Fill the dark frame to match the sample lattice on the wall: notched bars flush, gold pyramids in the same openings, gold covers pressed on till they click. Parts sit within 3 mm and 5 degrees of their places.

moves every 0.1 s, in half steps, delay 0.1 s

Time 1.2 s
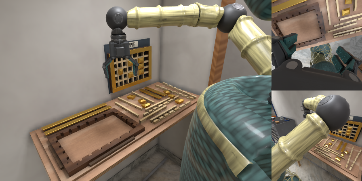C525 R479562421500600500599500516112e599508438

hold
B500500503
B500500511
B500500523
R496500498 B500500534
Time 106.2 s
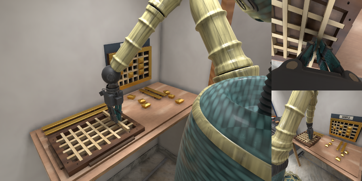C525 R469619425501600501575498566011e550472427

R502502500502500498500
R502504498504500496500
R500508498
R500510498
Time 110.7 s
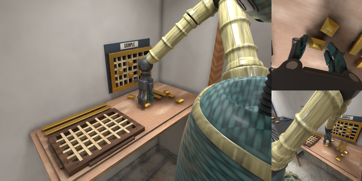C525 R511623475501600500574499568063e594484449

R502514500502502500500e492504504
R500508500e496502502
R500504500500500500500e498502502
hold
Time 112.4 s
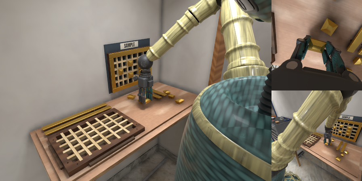C525 R508616473501600501574499567049e594480444

R411488429e418480481
R405498421e406484479
R403500419e406488477
R403500419498502502500e408492477
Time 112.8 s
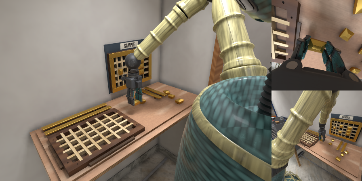C525 R488613457502600501574498567049e574476439

R403500419e408494473
R403500421e410498471
R407500423e414502469
R421506435e426506473
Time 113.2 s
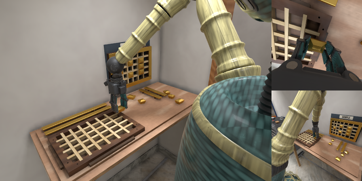C525 R467614440502600501575498567049e553475432

R441514453e440510483
R462520471e456510491
R482522486e472510498
R494518496e486508502
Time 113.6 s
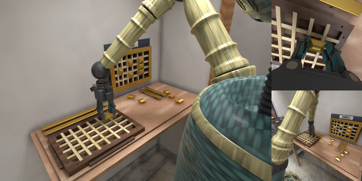C525 R456616431502600501575498567049e543476429

R498510500e494504502
R500506500e496502502
Re498500500
hold
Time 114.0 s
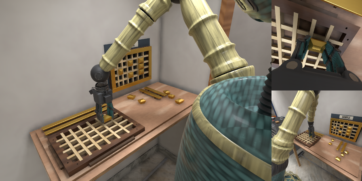C525 R455619430501600500575499567049e541478430

R502498500
hold
hold
R500504500502502500500
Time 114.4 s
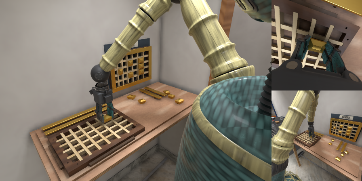C525 R455619430501600500575499567049e541477430

R500510500
R500510500
R500510500
R500512500
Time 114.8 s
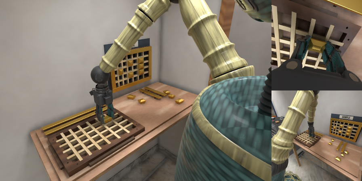C525 R455621431501600501575498566049e539478429

R500512498
R500510498
R500508500
hold
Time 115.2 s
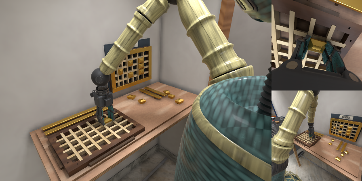C525 R455623430501600501575498566049e538478429

hold
R500504500500500500510
R500502500
hold
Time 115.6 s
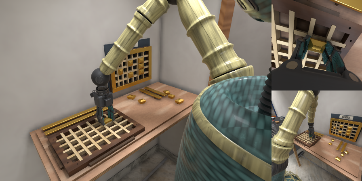C525 R455624431501600501575499566059e538479430

hold
hold
hold
R500488500e510498504
R504474504e522492504
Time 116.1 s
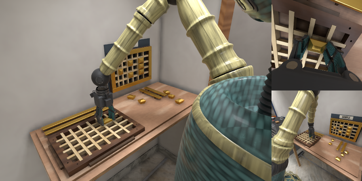C525 R455623431501600501575499566059e538479430

R518460520500502500500e542486507
R533456538500504500497e560486513
R551468561500506500500e570492523
R567484583500508500500e574498533
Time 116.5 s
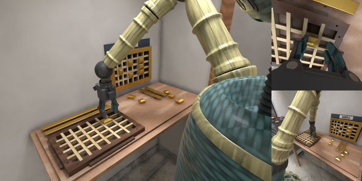C525 R462615439501600501577499564056e551476433

R575494593500510500500e577504537
R575500593500510500500e575508535
R577500595500510498500e572512531
R579500597502510498500e572512529
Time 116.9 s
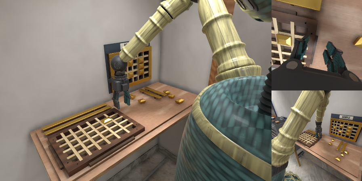C525 R479614459501600500582499558056e568478441

R577498595502510498500e570512527
R577498593502510498500e568514525
R573500591502510500500
R565504583500508500500
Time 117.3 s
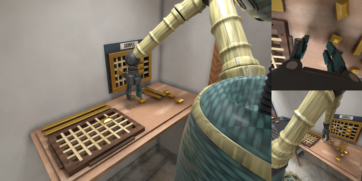C525 R496614480501600500586499552056e585481447

R549516561500506498500
R531530538502504498500
R512530518e496512512
R504520506
